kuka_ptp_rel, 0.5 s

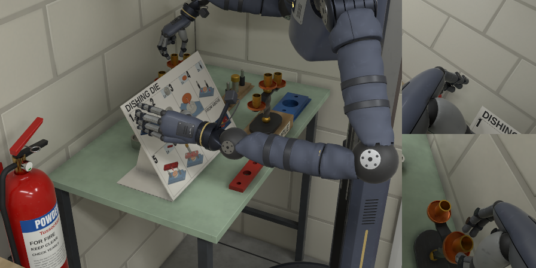R joints -13 44 22 96 62 -63 -27, 435 -498 183, 0 0 -100, 98 22 0, 33, tips 15 24 124, 24 71 125, 7 72 125, -10 40 65, -22 39 59. L joints -9 41 -23 113 19 7 82, 476 132 303, 36 -91 -18, -90 -29 -32, 96, tips 15 12 123, 21 -106 124, 4 -106 125, -13 -107 122, -28 -104 102. Torso joints 944. Base. Camera 451 1397 989, -5 -86 -51, -100 6 -2

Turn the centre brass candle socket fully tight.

R: PTP_REL {A1 0.12, A2 -0.47, A3 -0.54, A4 -0.98, A5 -0.10, A6 0.87, A7 -0.84}
R: GRIP(34.5)
R: SET_thumb({thumb_x 0.1, thumb_y -2.0, thumb_z 0.1})
R: SET_index({index_x 0.0, index_y 0.9, index_z -0.2})
R: SET_middle({middle_x 0.0, middle_y 0.1, middle_z 0.8})
R: SET_little({little_x -0.3, little_y 0.1, little_z 1.2})
L: PTP_REL {A1 -0.01, A2 -0.04, A3 0.00, A4 0.04, A5 -0.02, A6 -0.05, A7 -0.03}
